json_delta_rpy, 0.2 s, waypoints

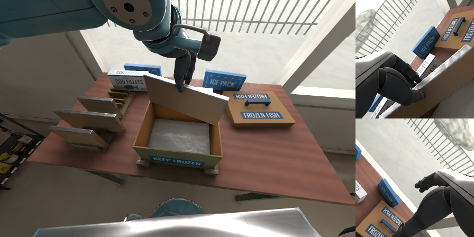R 482 -299 471, 0 0 -100, 100 0 0, 96, tips 15 -12 123, 21 106 124, 4 106 125. L 443 -35 259, 2 0 -100, -88 48 -1, 11, tips 15 -32 125, 21 -58 126, 4 -58 125. Base. Head -4 53. Camera 182 -4 458, 60 -4 -80, -6 -100 0

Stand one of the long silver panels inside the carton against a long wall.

{"right": {"position": {"x": 0.3, "y": 0.6, "z": 0.1}, "rotation": {"roll": 0.0, "pitch": -0.2, "yaw": 0.0}}, "left": {"position": {"x": 0.0, "y": 0.0, "z": -4.0}, "rotation": {"roll": 0.0, "pitch": 0.0, "yaw": -0.1}, "grip": 0.00, "thumb": {"thumb_x": 1.3, "thumb_y": -14.2, "thumb_z": -4.1}, "index": {"index_x": -0.7, "index_y": 10.2, "index_z": -3.0}, "middle": {"middle_x": 0.4, "middle_y": 5.0, "middle_z": -2.0}}, "base": {"forward": -0.5, "left": 0.5, "turn_left": 0.0}, "head": {"pan": -0.1, "tilt": -0.1}}
